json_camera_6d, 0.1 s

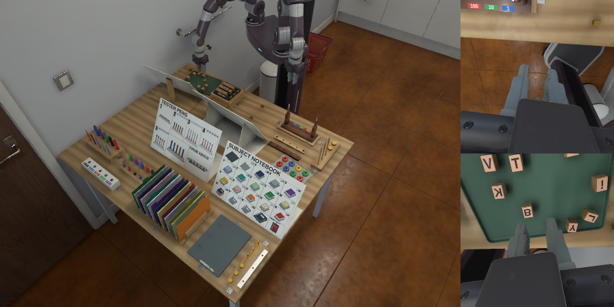R -187 -546 2184, 4 64 76, -87 -35 34, 25. L 341 -403 1813, 4 63 77, -70 -54 48, 23. Base. Camera 1420, -3 -64 -77
{"right": {"position": [-0.187, -0.546, 2.184], "rotation": [-0.489, 0.677, -0.549, -0.871, -0.354, 0.340], "gripper": 0.025}, "left": {"position": [0.341, -0.403, 1.813], "rotation": [-0.717, 0.558, -0.418, -0.696, -0.537, 0.477], "gripper": 0.023}, "base": [0.000, 0.000, 0.000]}

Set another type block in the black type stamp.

{"right": {"position": [-0.230, -0.573, 2.223], "rotation": [-0.746, 0.526, -0.408, -0.665, -0.561, 0.492], "gripper": 0.025}, "left": {"position": [0.341, -0.403, 1.813], "rotation": [-0.717, 0.558, -0.418, -0.696, -0.536, 0.478], "gripper": 0.023}, "base": [0.000, 0.000, 0.000]}
